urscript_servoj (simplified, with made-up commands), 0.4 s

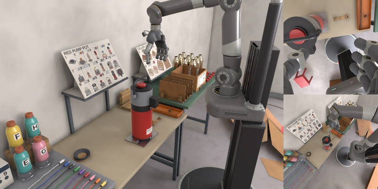R joints 31 0 21 104 -27 89 88, 486 -77 517, 1 -1 -100, -56 -83 0, 89, tips 0 -57 176, 30 55 178, 0 55 179, -30 55 178. Torso joints 782. Base. Camera 287 1308 930, 18 -89 -42, -98 -20 -1
servoj([0.5385, 0.0040, 0.3649, 1.8205, -0.4670, 1.5612, 1.5345])
rq_move(105)
set_thumb([0.000, -0.057, 0.176])
set_index([0.030, 0.055, 0.178])
set_middle([0.000, 0.055, 0.179])
set_ring([-0.030, 0.055, 0.178])
set_torso([0.782])
set_base([0.000, 0.000, 0.0000])

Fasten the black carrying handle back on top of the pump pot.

servoj([0.6223, -0.0548, 0.2614, 1.8643, -0.4542, 1.5866, 1.4610])
rq_move(104)
set_thumb([0.000, -0.058, 0.176])
set_index([0.030, 0.056, 0.178])
set_middle([0.000, 0.056, 0.179])
set_ring([-0.030, 0.056, 0.178])
set_base([0.000, 0.000, 0.0001])
